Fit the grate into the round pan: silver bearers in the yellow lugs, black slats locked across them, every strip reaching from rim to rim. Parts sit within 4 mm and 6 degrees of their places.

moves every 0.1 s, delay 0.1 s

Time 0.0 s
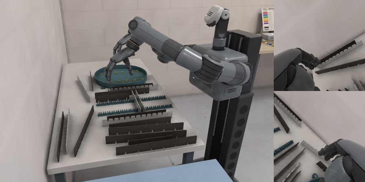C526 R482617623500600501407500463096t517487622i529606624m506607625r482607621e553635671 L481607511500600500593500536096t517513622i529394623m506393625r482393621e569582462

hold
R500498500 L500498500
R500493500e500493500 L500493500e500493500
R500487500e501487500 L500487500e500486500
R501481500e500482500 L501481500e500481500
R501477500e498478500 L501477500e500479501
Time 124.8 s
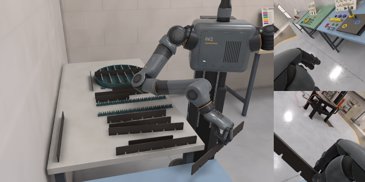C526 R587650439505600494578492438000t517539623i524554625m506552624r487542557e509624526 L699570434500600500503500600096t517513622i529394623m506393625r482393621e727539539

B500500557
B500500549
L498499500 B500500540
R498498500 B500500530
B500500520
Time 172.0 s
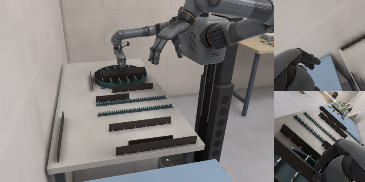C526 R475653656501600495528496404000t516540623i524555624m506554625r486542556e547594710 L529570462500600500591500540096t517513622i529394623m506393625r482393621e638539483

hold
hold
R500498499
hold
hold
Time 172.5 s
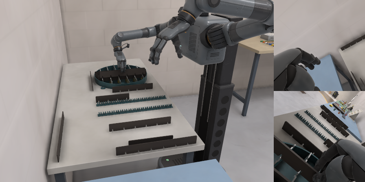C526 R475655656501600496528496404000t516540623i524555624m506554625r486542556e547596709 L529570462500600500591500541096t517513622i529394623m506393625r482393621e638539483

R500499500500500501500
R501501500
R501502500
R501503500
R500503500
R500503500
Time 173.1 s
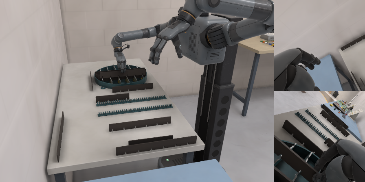C526 R475657656500600496528496404000t516540623i524555624m506554625r486542556e547596709 L529570462500600500591500541096t517513622i529394623m506393625r482393621e638539483

R500503499
R501503499
R501503500
R500504500
R500504500
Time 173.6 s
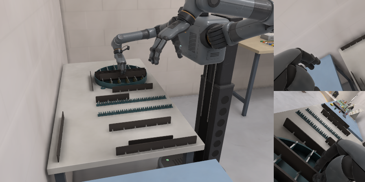C526 R475660656500600496528496404000t516540623i524555624m506554625r486542556e547598709 L529570462500600500591500541096t517513622i529394623m506393625r482393621e638539483

R500504500
R501504500
R501504500
R501504500
R500504500
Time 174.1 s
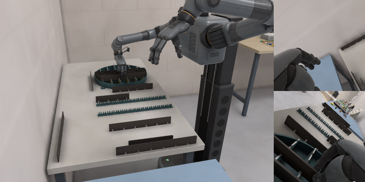C526 R475663656500600496528496404000t516540623i524555624m506554625r486542556e547599708 L529570462500600500591500541096t517513622i529394623m506393625r482393621e638539483

R500504500
R501503500
R501501500
R501500500
hold
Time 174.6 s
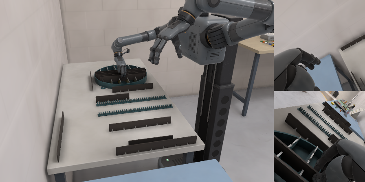C526 R475665656500600496528496404000t516540623i524555624m506554625r486542556e547600707 L529570462500600500591500541096t517513622i529394623m506393625r482393621e638539483

hold
R500500500t504520492i499490496m500489494
R501500499t501507498i500496499m500496498
Rt500499500i500501500m500501500
Rt500499500i500501500
Rt500499500i500502500m500502500
R500500500t500499500i500503500m500503500
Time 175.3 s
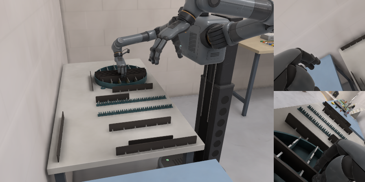C526 R475665656500600496528496404001t516538624i524556624m506555625r486542556e547601707 L529570462500600500591500540096t517513622i529394623m506393625r482393621e638539483

Rt500497499i500504500m500504500
Rt500497499i500502500
Rm500502500r500500501
R500497500m500502500r500499505
R500489500m500501500r500498506
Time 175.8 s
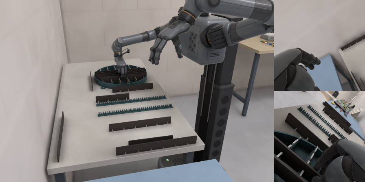C526 R475665656500600496528496404009t516534623i525560624m506560625r487542557e547601707 L529570462500600500591500541096t517513622i529394623m506393625r482393621e638539483

R501482499t501499501r500498506
R505477493i500501500r500499505
R510478483501500500500r500500504
R519487469502501500500e504491505
R526496457502502500500e503495503
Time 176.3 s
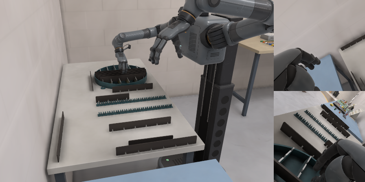C526 R478656650499600497528498404011t517533624i525561624m506561625r487540566e548597709 L529570462500600500591500541096t517513622i529394623m506393625r482393621e638539483

R528499453
R527500455501501500500
R523505462501501500500
R517510472500501500500
R508514485500501500500
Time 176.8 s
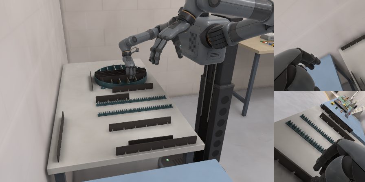C526 R491657629500600501525501403011t517533624i525561624m506561625r487540566e548597709 L529570462500600500591500541096t517513622i529394623m506393625r482393621e638539483

R502515496
R500509500
hold
hold
R501505500
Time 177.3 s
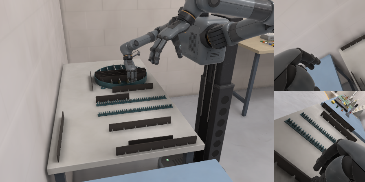C526 R493662625500600501525501403011t517533624i525561624m506561625r487540566e548600708 L529570462500600500591500540096t517513622i529394623m506393625r482393621e638539483

R501511499
R500513499500499500500
R500512499
R501511500
R500510501
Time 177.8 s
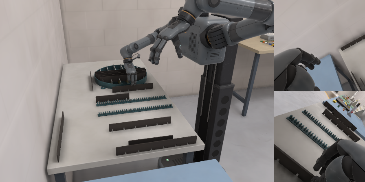C526 R494668625500600501525501403011t517533624i525561624m506561625r487540566e548603707 L529570462500600500591500541096t517513622i529394623m506393625r482393621e638539483

R500509500
R500507500
R500504500
R500502500
hold
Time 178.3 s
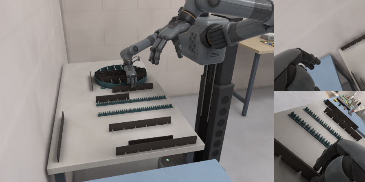C526 R494672625500600501525501403011t517533624i525561624m506561625r487540566e548604706 L529570462500600500591500541096t517513622i529394623m506393625r482393621e638539483

hold
Rt500504500i500498501m500497500
Rt500506500i500496500m500494500
Rt500506500i499494500
Rt500506500i499494500m500494500
Rt500501500i499494500m500499500
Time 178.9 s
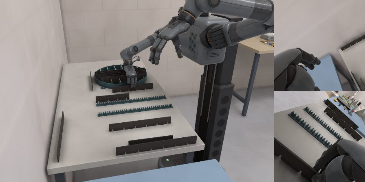C526 R494672625500600501525501403002t517538624i524557625m506556625r487540566e548605706 L529570462500600500591500541096t517513622i529394623m506393625r482393621e638539483

Rt501508497i500497498m500497498
Rt502519492i499493496m500492495r500500498
Rt504528487i499488494m500488493r500500497
Rt504528487i499486494m500486493r500500497
Rr500500497
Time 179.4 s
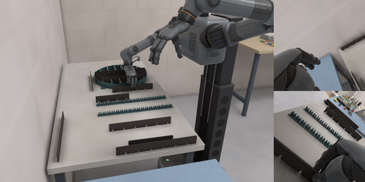C526 R494672625500600501526501403000t517540623i524555625m506555625r487540564e548605706 L529570462500600500591500541096t517513622i529394623m506393625r482393621e638539483

Rr500500497
R500496500r500500497
R500492501r500500497
R500485501498499499500
R500480501497498499500r500501498
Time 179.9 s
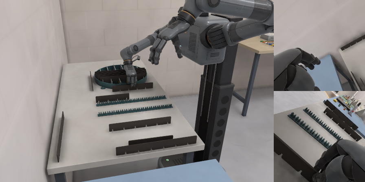C526 R494670625500600501526501403000t517540623i524555625m506554625r487540559e548604706 L529570462500600500591500541096t517513622i529394623m506393625r482393621e638539483

R500474500497498499500
R500472500
R500475501499499500500r500501498
R500480501
R500488500
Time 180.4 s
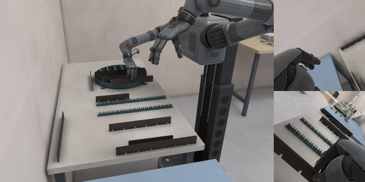C526 R494657625501600497528497404000t517540623i524555625m506554625r487542557e548599708 L529570462500600500591500541096t517513622i529394623m506393625r482393621e638539483

hold
hold
hold
R500490501
R497483505
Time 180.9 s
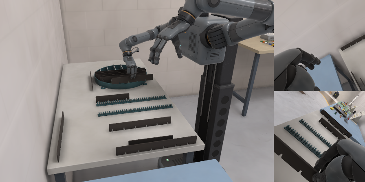C526 R494655625501600497528496404000t517540623i524555625m506554625r487542556e548598709 L529570462500600500591500541096t517513622i529394623m506393625r482393621e638539483

R488486517
R479493530499500500500
R473497538
R472500540499499500500
R475504535e495498499
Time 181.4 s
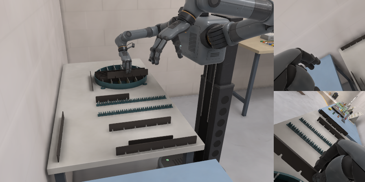C526 R484650639501600495529495404000t517540623i524555625m506554625r487542556e548595710 L529570462500600500591500541096t517513622i529394623m506393625r482393621e638539483

R480507527e494499498
R490511515
R497512504
R501508500
R501501499500500501500
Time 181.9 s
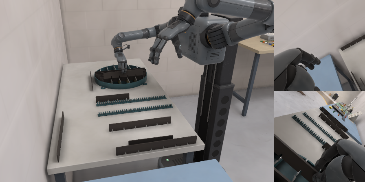C526 R477655649501600495529494405000t517540623i524555625m506554625r487542556e546597709 L529570462500600500591500541096t517513622i529394623m506393625r482393621e638539483

hold
hold
R500499500
R500501500
R500503500501500501500
R501503500
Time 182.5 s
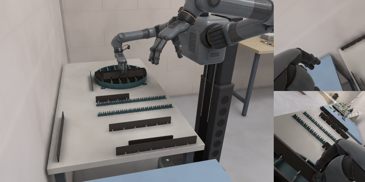C526 R477656649500600495529495405000t517540623i524555625m506554625r487542556e546597708 L529570462500600500591500541096t517513622i529394623m506393625r482393621e638539483

R501503500
R501503500
R500503500
R500504500
R500504500
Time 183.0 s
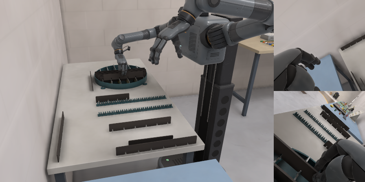C526 R477658649500600495529496405000t517540623i524555625m506554625r487542556e547598708 L529570462500600500591500541096t517513622i529394623m506393625r482393621e638539483

R501504500
R501504500
R501504500
R500504499
R500504499
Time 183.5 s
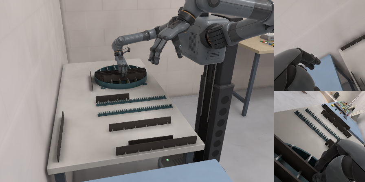C526 R477662649500600495529496405000t517540623i524555625m506554625r487542556e547600708 L529570462500600500591500541096t517513622i529394623m506393625r482393621e638539483

R500504500
R500504500
R500503500
R501503500
R501503500
